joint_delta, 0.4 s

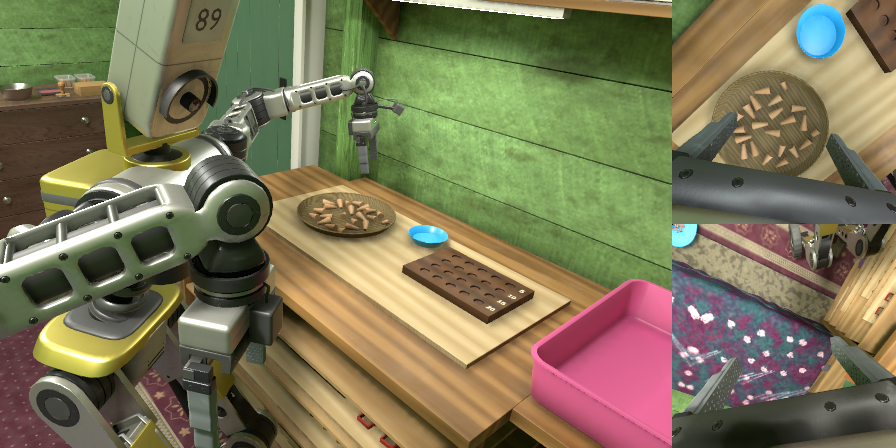R joints 160 75 -133 117 -65 106 -141, 318 -347 253, 0 0 -100, 0 100 0, 110. L joints 84 105 -67 92 -85 98 -13, 295 588 190, 18 -2 -98, -3 -100 1, 110. Torso joints 340. Base. Camera 487 -716 636, -18 88 -43, 97 23 6

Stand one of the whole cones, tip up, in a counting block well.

R500499500499500500500500 L495544507503489503554500
